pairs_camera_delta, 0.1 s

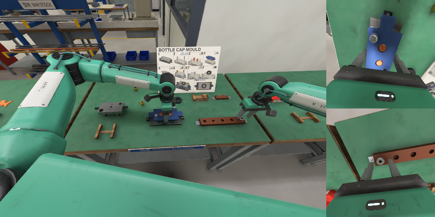R 452 41 607, 1 64 77, -100 4 -2, 46. L 14 29 618, -1 64 77, -5 -77 64, 80. Camera 549, 0 -64 -77

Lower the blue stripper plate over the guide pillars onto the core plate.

R: position x=+0 y=+0 z=+0 | L: position x=+0 y=+5 z=+6 rotation rx=+0.0 ry=+0.0 rz=-0.1 grip=-10
